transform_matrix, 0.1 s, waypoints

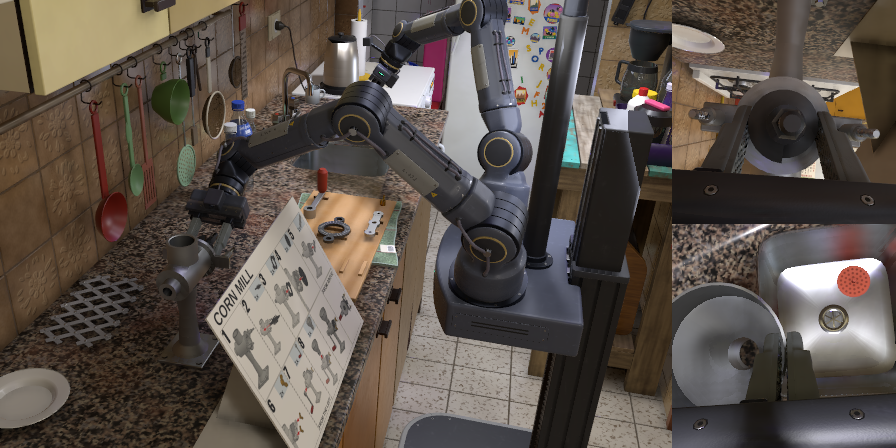R 477 -525 209, 50 7 -86, 1 -100 -8, 4. L 590 373 177, 1 87 -50, -100 -1 -3, 47. Base. Camera 68 1459 853, 21 -86 -46, -97 -25 3
right matrix: 0.866 0.014 0.500 0.477 -0.026 -0.997 0.074 -0.525 0.499 -0.077 -0.863 0.209; gripper: 0.004
left matrix: 0.031 -0.999 0.010 0.590 -0.499 -0.007 0.867 0.373 -0.866 -0.032 -0.499 0.177; gripper: 0.047
base: 0.000 0.000 0.000

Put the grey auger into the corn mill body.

right matrix: 0.866 0.014 0.501 0.477 -0.028 -0.997 0.076 -0.525 0.500 -0.080 -0.862 0.209; gripper: 0.000
left matrix: 0.020 -1.000 0.021 0.590 -0.497 0.009 0.868 0.374 -0.868 -0.028 -0.496 0.179; gripper: 0.034
